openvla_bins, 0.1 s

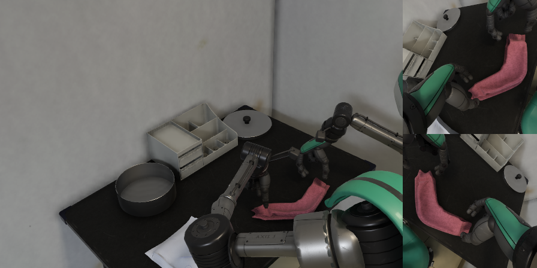R 353 124 1312, 20 93 32, -72 -8 69, 52, tips 15 13 124, 24 80 125, 6 81 125, -10 41 65, -22 39 59. L 184 188 1243, 18 91 37, 5 37 -93, 52, tips 15 -13 125, 24 -80 125, 7 -80 125, -10 -41 65, -22 -40 59. Base. Camera 1679, -7 -82 -57

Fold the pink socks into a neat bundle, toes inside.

120 126 122 139 116 129 139 128 128 128 128 128 128 128 128 128 128 128 128 128 128 128 118 124 119 138 127 132 139 128 128 128 128 128 128 128 128 128 128 128 128 129 129 129 128 128 128
